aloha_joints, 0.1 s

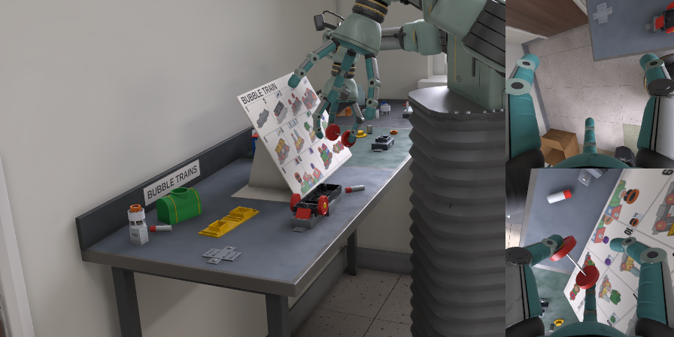R joints 82 48 -79 139 -141 118 -98, 382 -189 136, 19 2 -98, 83 -54 15, 78, tips 0 -50 147, 35 20 146, -43 27 147. L joints 110 59 -78 125 -137 128 -84, 458 301 332, 46 9 -89, -16 -97 -19, 142, tips 0 82 147, 71 -41 147, -71 -41 147. Torso joints 342. Base. Camera 643 1478 566, -3 -96 -29, -100 5 -7
[1.927, 1.038, -1.354, 2.184, -2.394, 2.231, -1.465, 1.00, 0.000, 0.082, 0.147, 0.071, -0.041, 0.147, -0.071, -0.041, 0.147, 1.427, 0.846, -1.377, 2.428, -2.464, 2.059, -1.717, 0.55, 0.000, -0.050, 0.147, 0.035, 0.020, 0.146, -0.043, 0.027, 0.147, 0.342, 0.000, 0.000, 0.000]

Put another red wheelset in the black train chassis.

[1.927, 1.038, -1.353, 2.185, -2.393, 2.231, -1.465, 1.00, 0.000, 0.082, 0.147, 0.071, -0.041, 0.147, -0.071, -0.041, 0.147, 1.392, 0.740, -1.400, 2.404, -2.526, 1.860, -1.889, 0.46, 0.000, -0.044, 0.146, 0.038, 0.022, 0.146, -0.039, 0.020, 0.146, 0.342, 0.000, 0.000, 0.000]
